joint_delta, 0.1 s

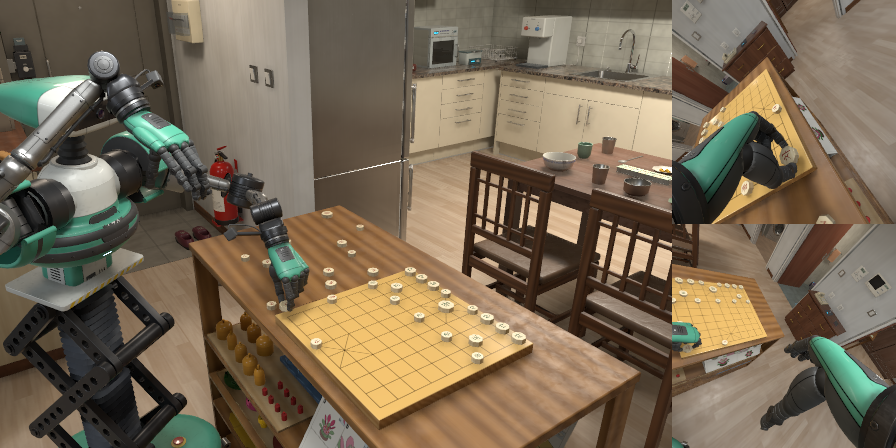R joints 121 45 -64 99 -97 108 -129, 466 -171 428, 0 0 -100, 100 0 0, 96, tips 15 -12 123, 21 106 124, 4 106 125, -13 107 122, -28 104 102. L joints 66 40 -61 103 56 -67 20, 542 66 65, 1 0 -100, -81 59 -1, 14, tips 15 -26 124, 15 -65 125, 7 -45 63, -10 -43 56, -22 -41 51. Torso joints 252. Base. Camera 1076 -924 751, -35 85 -40, 93 37 -2

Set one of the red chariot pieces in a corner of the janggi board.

L488495494488489516496486t501488497i502511497m500501500r500501500l501501500 B500500500
